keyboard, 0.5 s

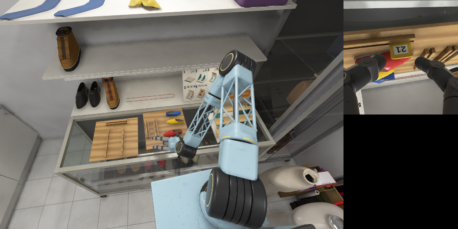R -2 992 513, -29 76 59, -96 -20 -21, 45, tips 0 -35 176, 30 122 159, 0 33 178, -30 124 157. Base. Head -12 53. Camera 1961, 0 80 60, 100 0 0

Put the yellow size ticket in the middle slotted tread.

> a6 f15 w12 x1
